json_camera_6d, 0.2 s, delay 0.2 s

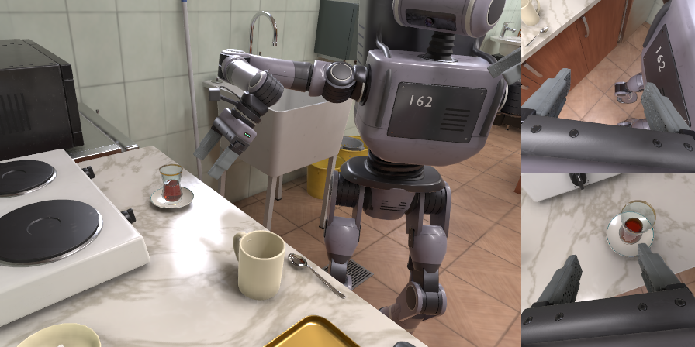R -119 -25 856, -63 77 13, -48 -52 71, 75. L 513 -214 803, -77 49 41, 26 -36 90, 94. Camera 503, 7 -88 -46
{"right": {"position": [-0.119, -0.025, 0.856], "rotation": [-0.612, -0.379, -0.694, -0.482, -0.517, 0.707], "gripper": 0.075}, "left": {"position": [0.513, -0.214, 0.803], "rotation": [-0.587, -0.796, -0.149, 0.255, -0.356, 0.899], "gripper": 0.094}}

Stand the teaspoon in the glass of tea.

{"right": {"position": [-0.052, -0.001, 0.795], "rotation": [-0.361, -0.020, -0.932, -0.811, -0.487, 0.325], "gripper": 0.075}, "left": {"position": [0.513, -0.213, 0.803], "rotation": [-0.587, -0.796, -0.149, 0.255, -0.357, 0.899], "gripper": 0.094}}
